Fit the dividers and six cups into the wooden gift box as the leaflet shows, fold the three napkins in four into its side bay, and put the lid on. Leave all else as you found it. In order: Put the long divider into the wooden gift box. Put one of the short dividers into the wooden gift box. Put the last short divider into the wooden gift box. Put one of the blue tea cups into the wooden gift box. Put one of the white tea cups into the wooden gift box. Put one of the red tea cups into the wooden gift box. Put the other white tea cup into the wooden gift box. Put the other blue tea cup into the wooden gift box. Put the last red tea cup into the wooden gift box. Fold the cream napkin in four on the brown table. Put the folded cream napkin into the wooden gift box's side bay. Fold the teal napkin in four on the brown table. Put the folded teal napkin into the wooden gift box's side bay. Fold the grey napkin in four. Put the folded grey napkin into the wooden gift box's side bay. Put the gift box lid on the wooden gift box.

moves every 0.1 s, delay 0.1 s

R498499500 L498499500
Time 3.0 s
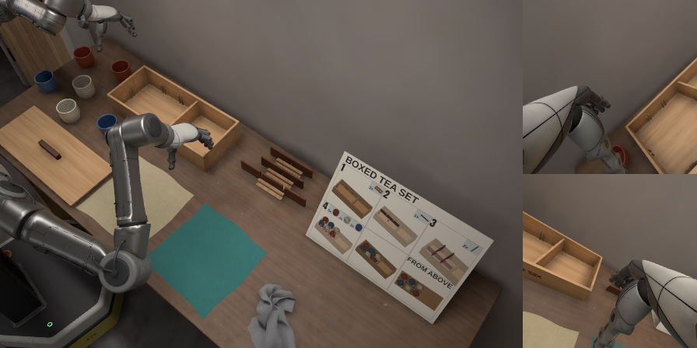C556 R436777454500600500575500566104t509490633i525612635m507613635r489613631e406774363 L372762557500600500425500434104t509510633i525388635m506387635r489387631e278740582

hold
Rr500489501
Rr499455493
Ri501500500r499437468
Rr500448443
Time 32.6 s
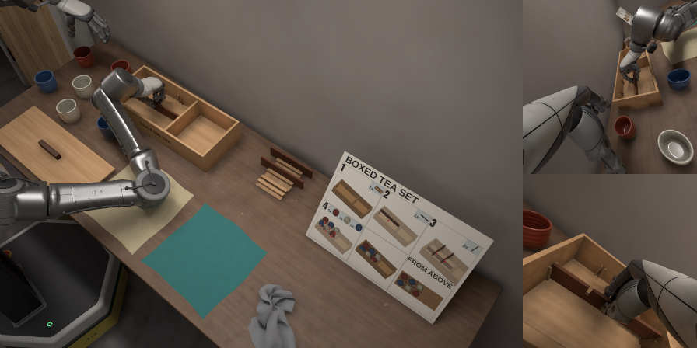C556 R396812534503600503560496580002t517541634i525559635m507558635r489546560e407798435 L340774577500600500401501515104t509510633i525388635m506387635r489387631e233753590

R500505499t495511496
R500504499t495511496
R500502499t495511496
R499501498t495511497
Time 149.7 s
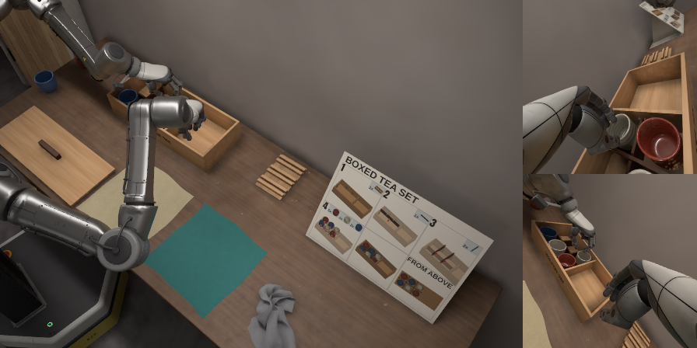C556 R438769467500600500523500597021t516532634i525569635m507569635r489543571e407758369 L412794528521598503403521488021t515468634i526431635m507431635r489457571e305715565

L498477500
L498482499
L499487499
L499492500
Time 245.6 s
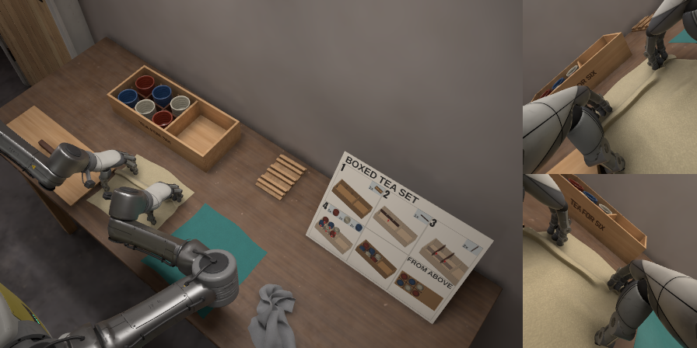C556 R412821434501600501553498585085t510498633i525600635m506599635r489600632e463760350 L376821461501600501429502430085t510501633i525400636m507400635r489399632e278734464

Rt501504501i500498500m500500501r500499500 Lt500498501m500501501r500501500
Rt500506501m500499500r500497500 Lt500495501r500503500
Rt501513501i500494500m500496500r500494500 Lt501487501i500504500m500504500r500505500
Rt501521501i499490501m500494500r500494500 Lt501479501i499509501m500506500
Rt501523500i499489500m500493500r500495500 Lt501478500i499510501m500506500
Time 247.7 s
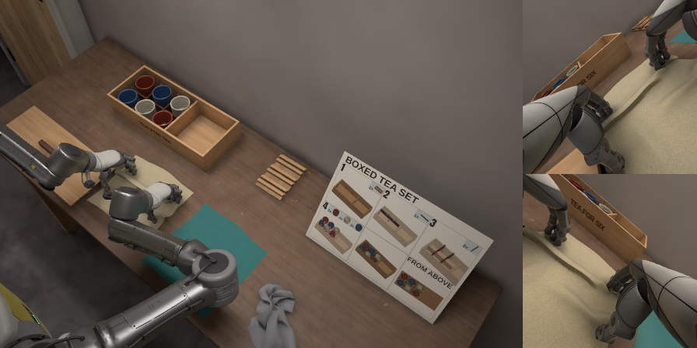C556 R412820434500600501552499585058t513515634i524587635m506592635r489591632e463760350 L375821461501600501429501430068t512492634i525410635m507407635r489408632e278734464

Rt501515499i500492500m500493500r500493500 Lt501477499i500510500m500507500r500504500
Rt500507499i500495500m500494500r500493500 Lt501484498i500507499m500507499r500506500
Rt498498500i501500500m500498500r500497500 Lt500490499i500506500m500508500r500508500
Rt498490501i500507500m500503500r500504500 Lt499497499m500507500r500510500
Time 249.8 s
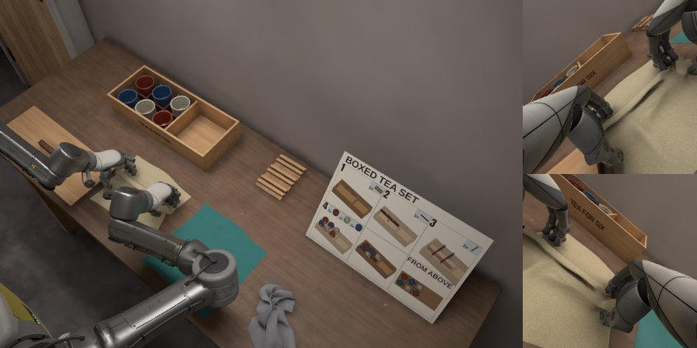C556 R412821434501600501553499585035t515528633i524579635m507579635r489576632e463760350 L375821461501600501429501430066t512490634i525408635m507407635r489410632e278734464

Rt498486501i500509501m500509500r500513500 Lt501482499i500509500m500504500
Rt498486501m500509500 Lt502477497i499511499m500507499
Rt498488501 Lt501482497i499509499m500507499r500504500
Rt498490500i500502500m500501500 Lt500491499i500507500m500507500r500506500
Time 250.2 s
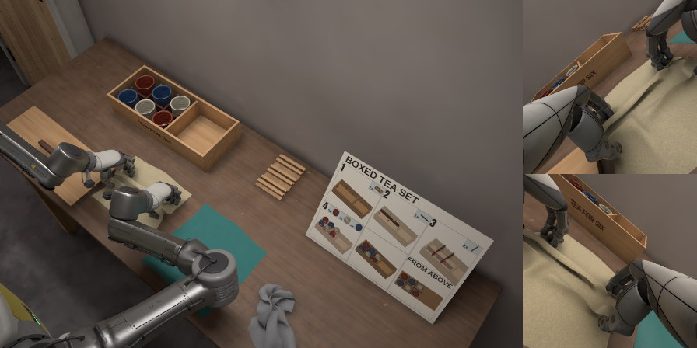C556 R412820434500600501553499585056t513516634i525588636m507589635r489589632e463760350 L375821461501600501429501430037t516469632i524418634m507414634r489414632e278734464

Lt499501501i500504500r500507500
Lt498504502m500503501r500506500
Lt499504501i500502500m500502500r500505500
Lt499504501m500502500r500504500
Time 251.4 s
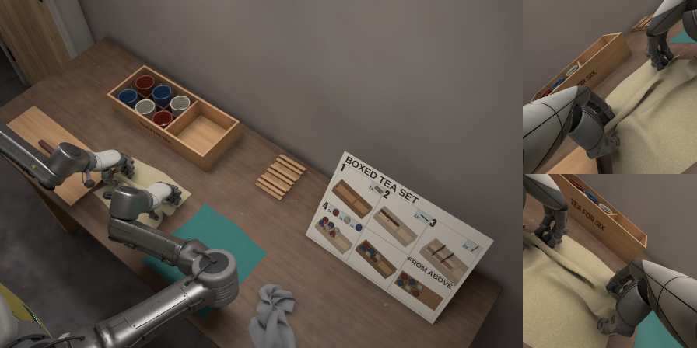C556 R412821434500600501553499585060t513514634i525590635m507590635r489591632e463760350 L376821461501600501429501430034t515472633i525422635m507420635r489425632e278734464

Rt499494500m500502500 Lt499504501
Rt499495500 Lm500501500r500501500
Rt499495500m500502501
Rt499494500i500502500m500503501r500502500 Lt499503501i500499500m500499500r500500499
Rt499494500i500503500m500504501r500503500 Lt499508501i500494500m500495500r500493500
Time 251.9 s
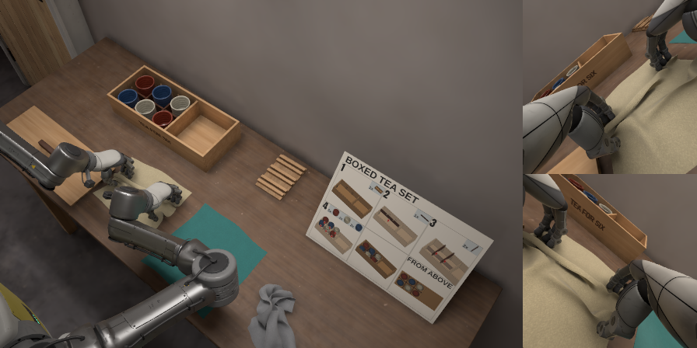C556 R412821434500600501553499585065t512510634i525591635m507591635r489592632e463760350 L376821461501600501429501430035t515473633i525422635m507421635r489426632e278734464

Lt498514501i500489500m500490500r500486500
Rm500504500 Lt497517500i500488500m500490500r500486500
Rt500499500m500504500 Lt497517500i500491500r500489500
Lt498514500i500496500m500497500
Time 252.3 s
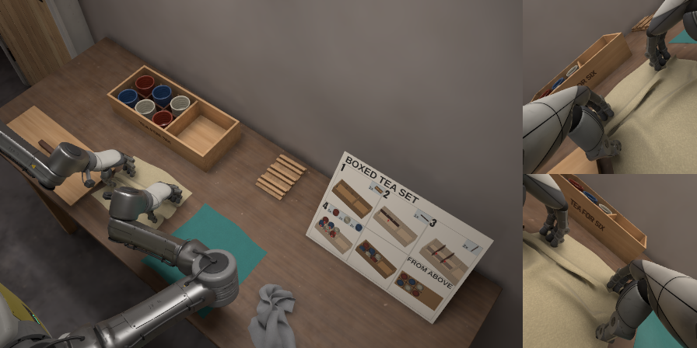C556 R412821434501600501553499585072t511505634i525593635m507595635r489594632e463760350 L376821461501600501429501430059t513485634i525410635m507410635r489410631e278734464

Rt500504500i500498500m500499500r500497500 Lt498510500m500498500
Rt501512500i500494500m500496500r500494500 Lt499507500
Rt501519500i500490500m500493500 Lm500498501
Rt501518499m500493499r500496500 Lt500502500
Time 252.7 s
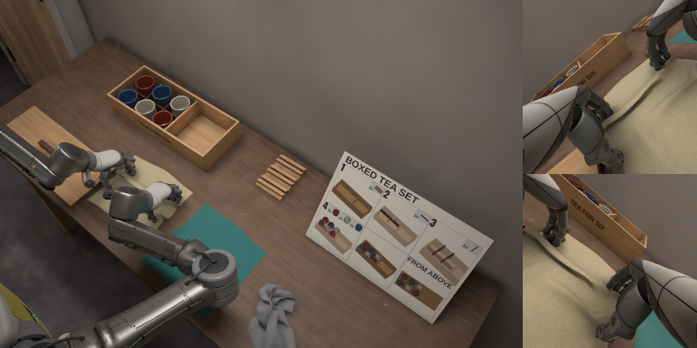C556 R412821434500600501552499585065t512510634i525589635m507593635r489590632e463760350 L375821461501600501429501430069t511494634i525409635m507409635r489408631e278734464

Rt500511499m500496500 Lt500503500i500495500m500495501r500497500
Rt499499500i500503500m500502500r500502500 Lt500502500
Rt498488501i500510500m500507501r500507500 Lt500501500m499494501r500498500
Rt497484501i500512500m500508501r500508500 Li500501500m499498501
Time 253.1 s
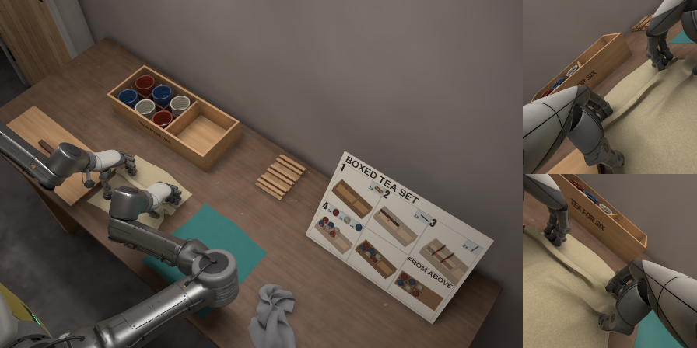C556 R412820434500600501553499585053t514520634i525588636m507591635r489591632e463760350 L375821461501600501429501430074t511496634i525405635m507407635r489405632e278734464

Rt497483500m500505500r500506500 Lt500491500i500505500m500503500r500504500
Rt498487499 Lt501483500i500510500m500506500r500506500
Rt499491499 Lt501478499i499511500m500507499r500506500
Rm500501500 Lt501483499m500506499r500506500
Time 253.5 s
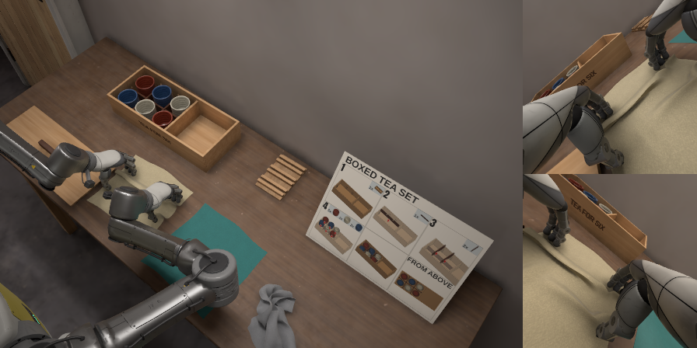C556 R412821434500600501553499585077t511503633i525596635m507595635r489596632e463760350 L375821461501600501429501430058t512487634i525413635m506412635r489411632e278734464

Rt499495500i500503500m500504501r500503500 Lt500490499i500503500m500503500
Lt498504500i500497500m500497501r500498500
Rt500498500i500502500m500505501r500502500 Lt497514501i501490500m500491501r500491500
Rt500501500m500501500 Lt497517501i501488500m500489501r500489500
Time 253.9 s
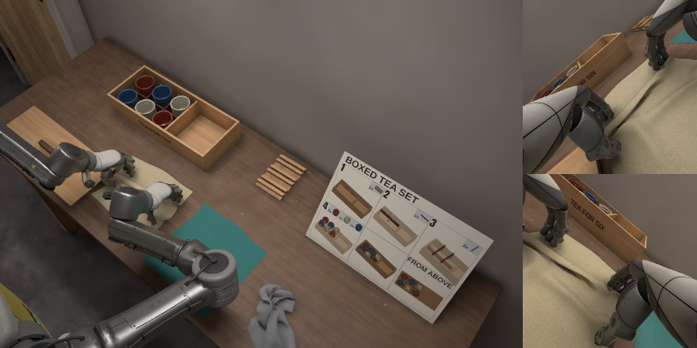C556 R412821434501600502553498585084t510498633i525598635m507597635r489599632e463760350 L375821461501600501429501430052t514480633i524412635m506411635r489410632e278734464

Rt500510501i500495500m500497500r500496500 Lt497517500i501490500m500491500
Rt501518501i500491500m500494500r500493500 Lt498515499i500496500m500494500
Rt501523500i500489500m500493499 Lt498511499m500495500
Rt501517500m500494500r500494500 Li500501500
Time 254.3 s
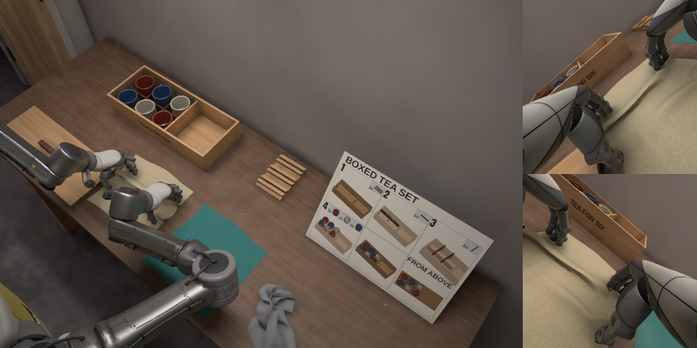C556 R412820434501600501552499585070t511506634i525592636m507594635r489594632e463760350 L375821461501600501429501430077t511497634i525403636m506404635r489403632e278734464

Rt500509500i500497500m500497500r500497500 Lt499506500i500498500m500494501r500497500
Rt498497500i500505500m500503501r500502500 Lt499504500m500494501
Rt498489500i500511500m500509501r500509500 Lt500502500
Rt498486499i500513500m500510500r500510500 Li500501500m500498500
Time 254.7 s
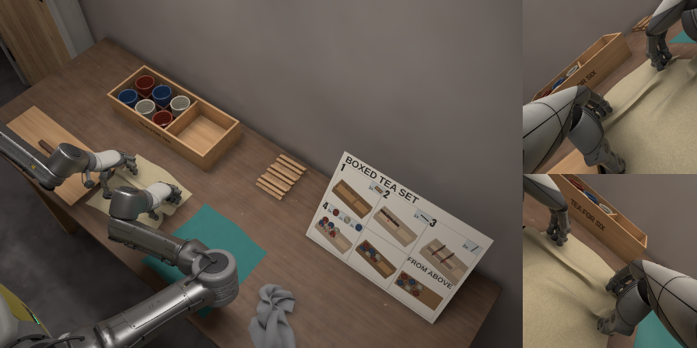C556 R412820434500600501553499585063t512514634i525592636m507594636r489594632e463759351 L375821461501600501429502430087t510503633i525401636m506399635r489400632e278734464

Rt498485499m500508500 Lt500489501i500505500m500503500r500504500
Rt498489499m500506500 Lt501480501i499509500m500506500r500506500
Lt501476501i499511500m500508500r500506500
Rt500499500 Lt501482500m500507500r500505500
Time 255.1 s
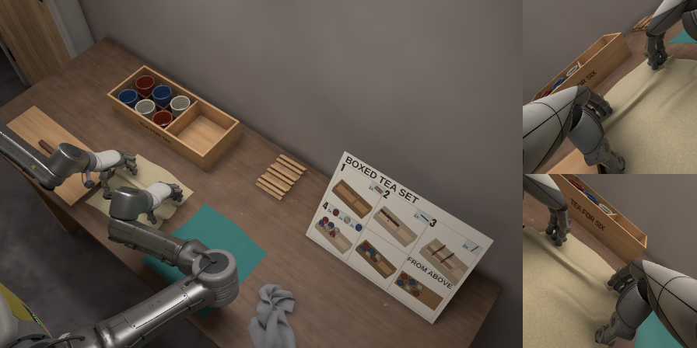C556 R412821434501600501553499585086t510499633i525601636m507600635r489601632e463760350 L375821461501600501429501430074t511495634i524407636m506403635r489405632e278734464

Rt500499500i500502500m500505500r500503500 Lt500489500i500504500
Rm500505500 Lt499499500i500495501m500498501r500497500
Lt498509499i501488500m500492500r500491500
Rt500501500m499503500 Lt498512499i501486500m500490500r500490500
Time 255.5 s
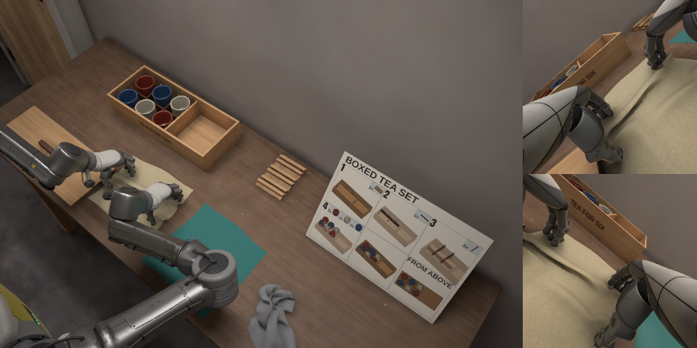C556 R412821434501600501553498585090t510497633i525602636m507605635r489603632e463760350 L375820461500600501429501430063t512488635i524411636m506407635r489406632e278734464

Lt498513499i501488499m500492500
Rm499501501 Lt498512499i500493499m500494500
Rt500502501m500500501 Lt499508499i500497499
Rm500499501 Li500501500m500496501
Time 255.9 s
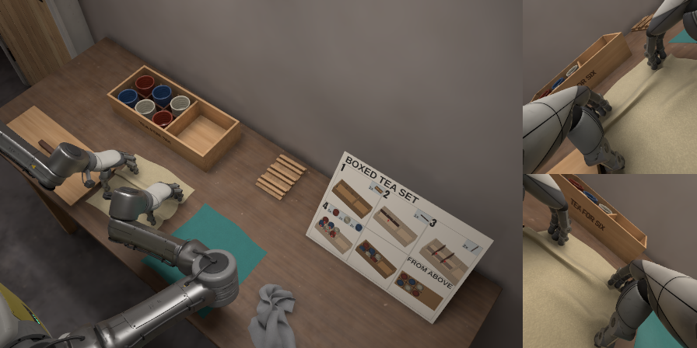C556 R412821434501600501552498585091t510498633i525603636m506606635r489603632e463760350 L375821461501600501429501430088t510502633i525396635m506398635r489398632e278734464

Rt500499501i500503500m500501501r500503500 Lt499505500i500499501m500494501r500497500
Rt500499500m500501500
Lt500502500i500499500m500495501
Rt500499500 Lt500499501m500498501
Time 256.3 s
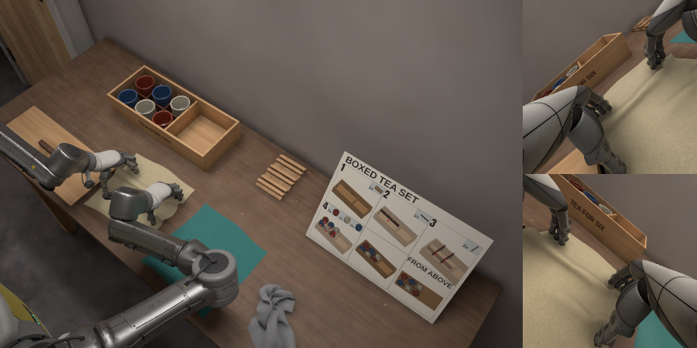C556 R412821434501600501553498585092t510497634i525606636m506606636r489606632e463760350 L375821461501600501429502430097t509507633i525395636m506394635r489395632e278734464

Rt500506501i500495501m500498500r500496500 Lt500489502i499504501m500503500r500504500
Rt500513501i500492501m500496500r500494500 Lt501480502i499508501m500507500
Rt500515501i500492501 Lt501476502i499510502m500508500
Rt500511501m500497500 Lt500481501i500507501
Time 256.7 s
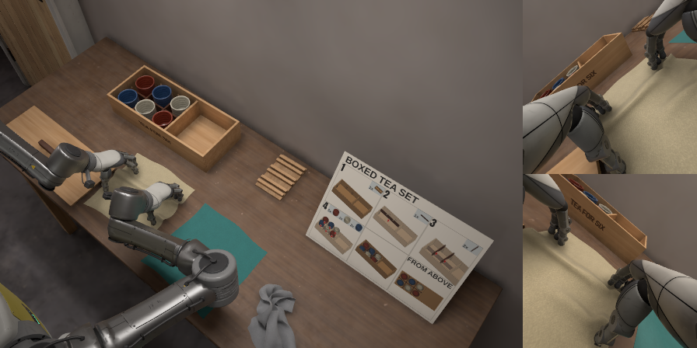C556 R412821434500600501552499585084t511502635i525599637m506604635r489601632e463760350 L375821461501600501429501430083t510498635i524401637m506397635r489399632e278734464

Rt499507500i500499500 Lt499487500
Rt499499500i500504500m500502500r500503500 Lt498499500i500497500m500497500r500498500
Rt498492499i500509499m500505500r500507500 Lt498510499i500491499m500493500r500495500
Rt498489499i500510499m500506500r500507500 Lt498515498i501489498m500492500r500494500
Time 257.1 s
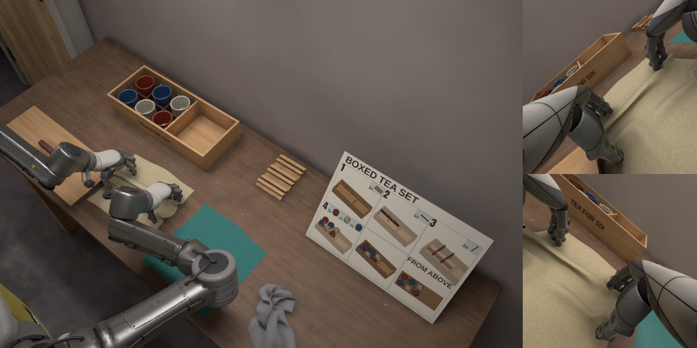C556 R412820434500600501552499585080t511505635i525600637m506603635r489602632e463759351 L375820461500600501429501430074t512491636i524402637m506399636r489398632e278734464

Rt498489498 Lt498516498i501491498
Rt499492498m501503500 Lt498512497
Rt499493498i500502499m501505500r500503500 Lt499510498i500496500m500495500r500497500
Rt499495499 Lt499507498i500498500m500494500r500497500
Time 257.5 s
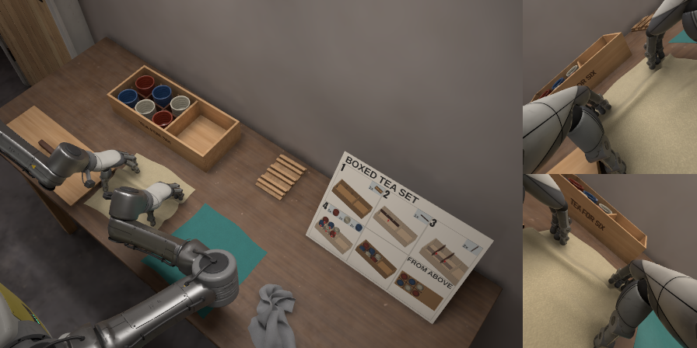C556 R412821434501600501553499585099t509493633i525608636m506608635r489608632e463760350 L375821461501600501429501430098t509507633i525391635m507394635r489393632e278734464

Rt500499501i500502500m500504501 Lt500502500m500494500
Rt500502501 Lt500497501m500495500
Rt500502501i500501500m500503500r500502499 Lt500498501i500498500m500494501r500497500
Rt500501500i500501500m500503500r500503499
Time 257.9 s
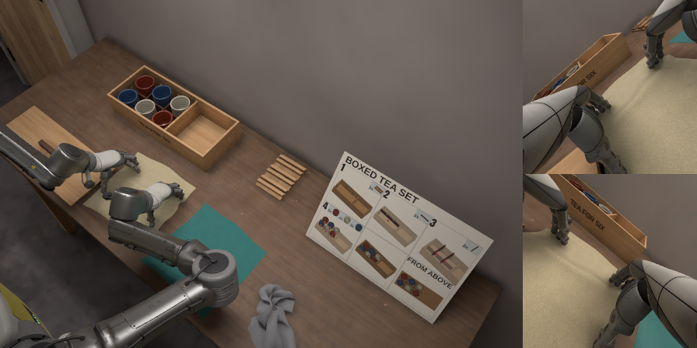C556 R412821434501600502553498585104t509490633i525611635m507612636r489610632e463760350 L375821461501600501429502430104t509512632i525390635m507388635r489390632e278734464

Rm500503500 Lt500498501
Rt500499500i500501500r500501500
Rt500499500
Rm500499500 Lm500501500
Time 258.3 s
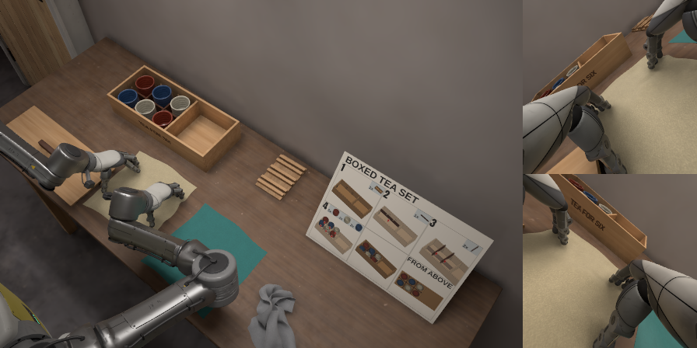C556 R412821434501600502553498585104t509489633i525612635m507615635r488613631e463760350 L375821461501600501429502430104t509511633i525390636m507384636r489387632e278734464

Rt500501500
Lm500502500
Rm500499500 Lt500498501
Rm500498500 Lm499503500
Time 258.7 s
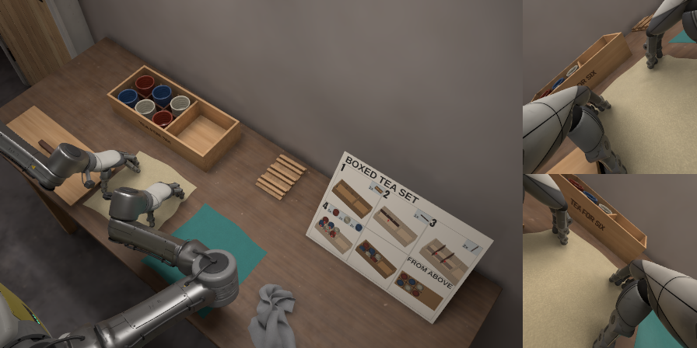C556 R412821434501600502553498585104t509490633i525612635m507615635r488613631e463760350 L375821461501600501429502430104t509511633i525390636m507384635r489387632e278734464

hold
Li500497499m500504500
Rm499498501
Rt500501500m499497501 Li500497499
Rt500502500 Lm500503501
Lt500497501i500499500
Rt500500501
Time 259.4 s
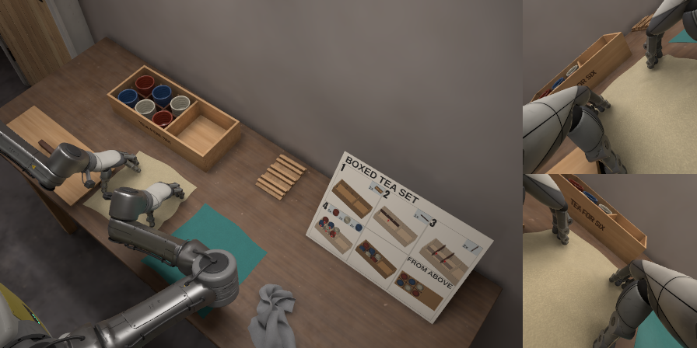C556 R412821434501600502552498585104t509491633i525612635m506614635r488613631e463760350 L375821461501600501429501430104t509511633i525387635m506387635r489387632e278734464

Rm500497500 Lm500503501
Rt500499500
hold
R500500499 Lm500504501
R500497498 L500498499
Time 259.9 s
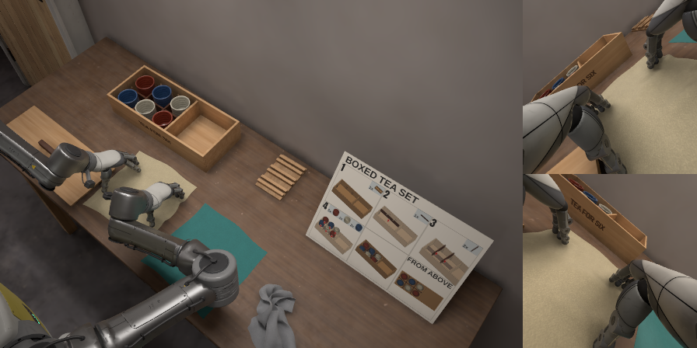C556 R412821434501600501553498585104t509490633i525612635m506612635r488613631e463760350 L375821461501600501429501430104t509510633i525387635m506387635r489387632e278734464

R500494498 L500495499
R500492499m501500500 L500493499t500499500m500502501
R500492499t501505501i500497500m500498500r500498500 L500491498t500498500i500503501m500501500r500501500
R500493499t501509501i500494500m500495500r500494500 L499493498t501496500i500507500m500504499r500505500
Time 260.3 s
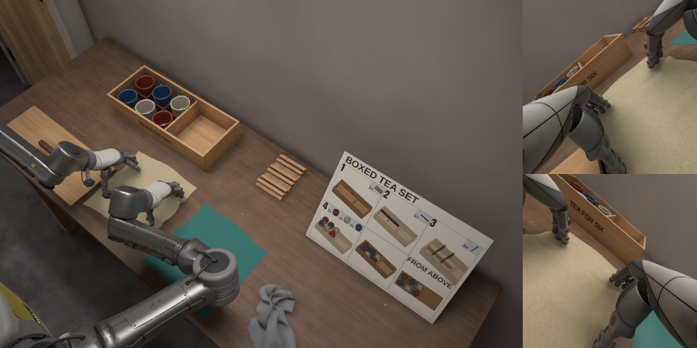C556 R412818434501600501553499585104t509491633i525611635m507611635r489613631e464758350 L375818461501600501429501430102t509507634i525388635m506390636r489387632e277733464

R500495499t502511501i500492500m500491500r500491500 L500495499t501493500i500510500m500507499r500508500
R500497499t502510500i500491500m500490500r500490500 Lt501491500i500510500m500509500r500510500
Rt502510500i500490500m500489500r500490500 Lt502490500i500509500m500510500r500510500
Rt502510500i500490500m500490500r500489500 Lt502490500i500510500m500510500r500510500
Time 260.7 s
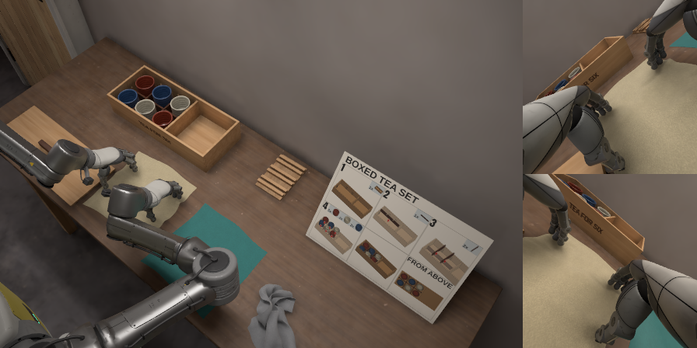C556 R412817434500600501553499585074t511506634i525597635m506597635r489599631e464758350 L375817461501600501429501430076t511495634i525403636m506403635r489401632e277732464

Rt502511500i500490500m500489500r500489500 Lt502490500i500510500m500511500r500511500
Rt502511500i500489500m500489500r500489500 Lt502489500i500510500m500511500r500511500
Rt501504500i500489500m500490500r500490500 Lt502490500i500510500m500511500r500511500
Rt500502500i500495500m500495500r500495500 Lt500496500i500503500m500501500
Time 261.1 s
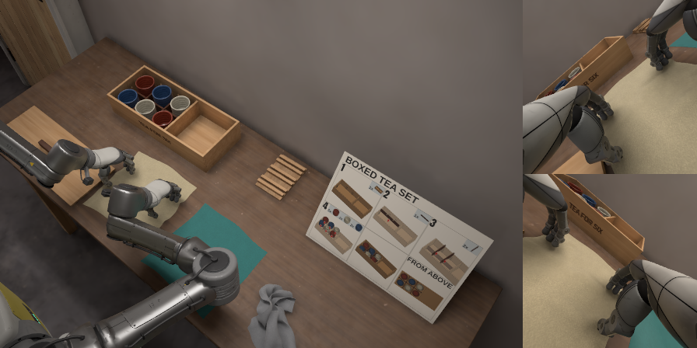C556 R412817434501600501553499585052t513517634i525585635m506585635r489586631e464758350 L375817461501600501429501430053t513484634i525415635m506415635r489413632e277732464

Rt500502500i500496500m500497500r500496500 Lt500502500i500501500m500501500r500501500
Rt500503500 Lt500500501i500502500m500502500r500501500
Rt500502500 Lt500499500i500501500m500501500r500502500
Rt500509499i500495499m500497499 Lt501490499i500506499m500502499
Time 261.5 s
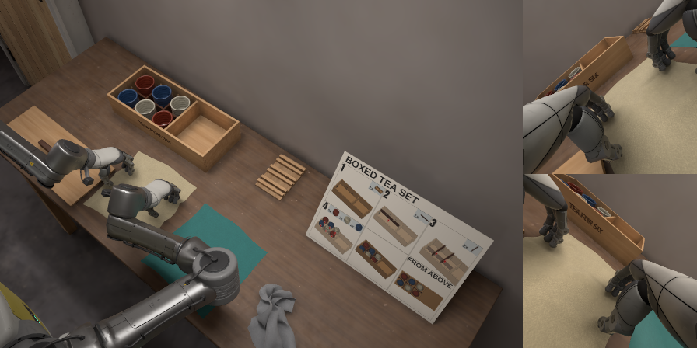C556 R412817434501600501553499585046t513519634i525581635m506582635r489582631e464758350 L375817461501600501429501430049t513482634i525417635m506417635r489417632e277732464

Rt500500501i500500501m501500500 Lt500498500i500501500m500501500
Rt500499500i500501500m500501500 Lt500497500i500502500
Lt500502500i500499500
Ri500501500
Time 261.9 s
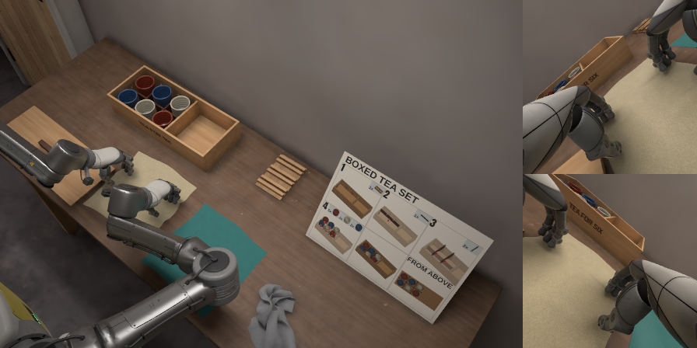C556 R412817434501600501553499585046t514520634i525582635m506582635r489582631e464758350 L375817461501600501429501430045t514480634i525419635m506418635r489418632e277732464

Li500499500
R500500499 L500500498
R500501499 L500501498
R500502498 L500502499
R500503498 L500503499
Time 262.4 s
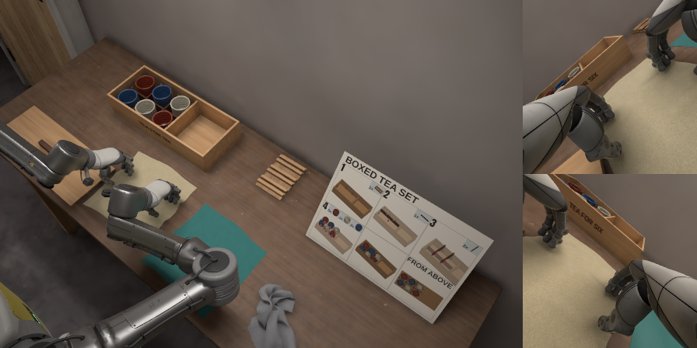C556 R412818434501600501553499585046t514520634i525582636m506582635r489582631e464758350 L375818461501600501429501430046t514480634i525418635m506418635r489418632e277732464

R500504499 L500503499
R500504499 L500503499
R500503499 L500503499
R500503499 L500503498
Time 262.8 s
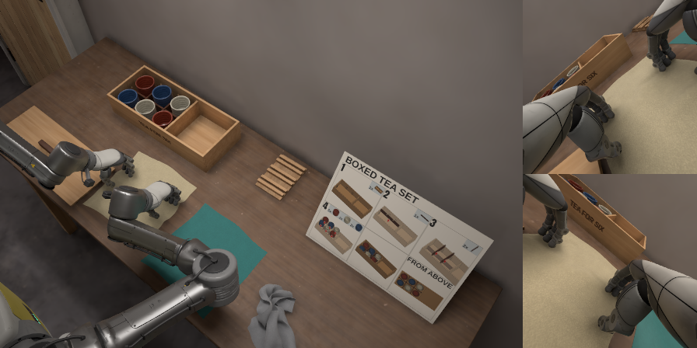C556 R412820434501600501553499585046t514520634i525582636m506582635r489582631e464760350 L375820461501600501429501430046t514480634i525418635m506418635r489418632e278734464

R500503499 L500503498
R500502498 L500502499
Lm500501500
hold
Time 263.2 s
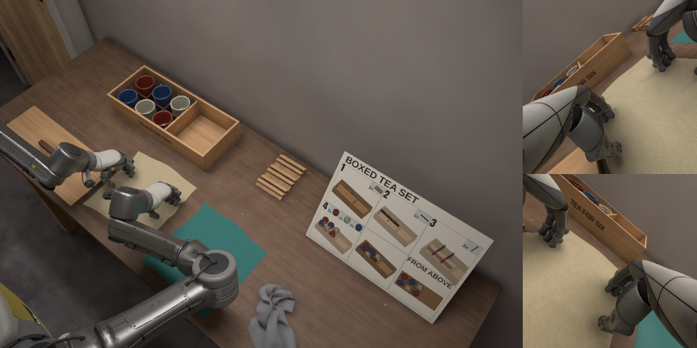C556 R412820434500600501552499585046t514520634i525582636m506582635r489582631e463760350 L376820461501600501429501430046t514480634i525418635m506418635r489418632e278734464

Rt500500501 Lt500500501
hold
Lm501500500
Rt500499500
Rt500501500i500498500m500499500r500499500 Lt500498500i500501500m500501500r500502500
Rt500504499i500497499r500496500 Lt500495499i500502500r500504500
R500502499t501512498i499494499m500497500r500494500 Lt501487498i499506499m499503499r500506500
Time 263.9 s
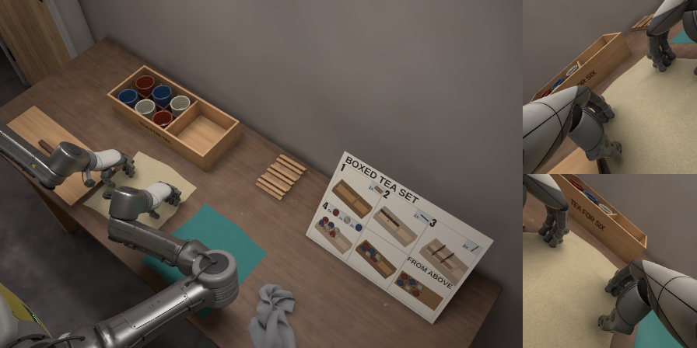C556 R412820434500600501552499585044t514521634i525580635m506581635r489581631e463760350 L375820461500600500429500430044t514480634i525419635m507419635r489420632e278734464

Rt502519496i499491498m500496499 Lt502480496i499510499m500505499
Rt501518496i499491498m500495499r500497500 Lt501481496i499509499m500506499r500503500
Rt500512497i500493499m500495499r500497500 Lt500488497i500508499m500506499r500504500
Rt498488503i501505502m500501501r500501500 Lt499497500i500504500m500504500
